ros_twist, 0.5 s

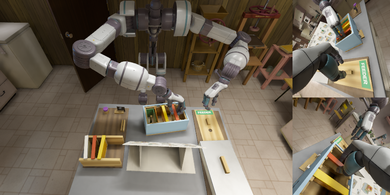R 600 127 127, 25 4 -97, -19 98 -1, 17, tips 23 39 154, 30 76 156, 6 75 155. L 567 364 151, 22 14 -97, -47 88 2, 31, tips 21 -32 153, 30 -84 155, 6 -84 154. Base. Camera 1238 -70 954, -68 0 -73, 1 100 0

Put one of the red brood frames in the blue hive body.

right_twist: {linear: {x: 0.005, y: -0.011, z: 0.066}, angular: {x: 0.00, y: 0.00, z: 0.00}}
right_gripper: {position: 0.028}
right_thumb: {thumb_x: 0.000, thumb_y: -0.016, thumb_z: -0.001}
right_index: {index_x: 0.000, index_y: 0.013, index_z: -0.002}
right_middle: {middle_x: 0.000, middle_y: 0.014, middle_z: -0.001}
left_twist: {linear: {x: 0.000, y: 0.000, z: 0.000}, angular: {x: 0.00, y: 0.00, z: 0.00}}
left_gripper: {position: 0.031}
left_thumb: {thumb_x: 0.000, thumb_y: 0.000, thumb_z: 0.000}
left_index: {index_x: 0.000, index_y: 0.000, index_z: 0.000}
left_middle: {middle_x: 0.000, middle_y: 0.000, middle_z: 0.000}
cmd_vel: {linear: {x: 0.000, y: 0.000}, angular: {z: 0.000}}
